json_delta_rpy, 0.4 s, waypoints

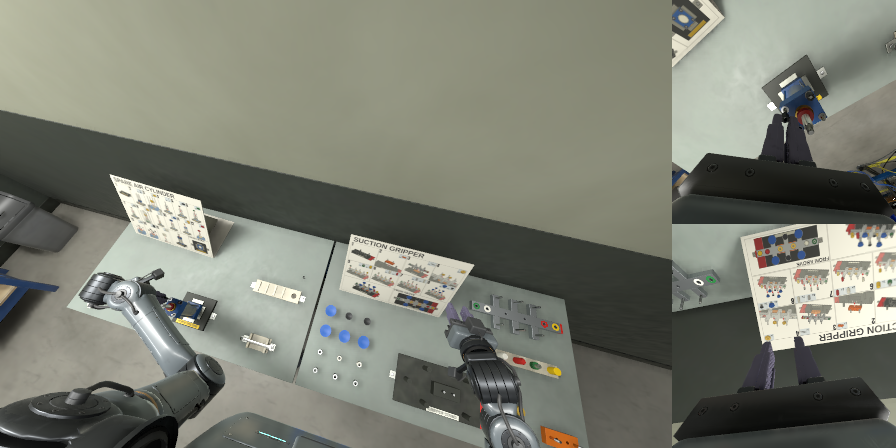R 363 -300 314, 71 0 -71, 0 100 -1, 30. L 165 625 188, 0 0 -100, -72 -70 0, 9. Base. Head 15 64. Camera 220 16 991, 42 11 -90, 26 -97 0

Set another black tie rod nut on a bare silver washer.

{"right": {"position": {"x": 0.0, "y": -0.1, "z": 0.0}}, "left": {"position": {"x": 1.0, "y": -0.3, "z": -12.1}, "rotation": {"roll": 0.0, "pitch": 0.0, "yaw": -0.5}, "grip": 0.07}, "base": {"forward": -0.2, "left": 0.2, "turn_left": 0.0}, "head": {"pan": 0.1, "tilt": 0.0}}
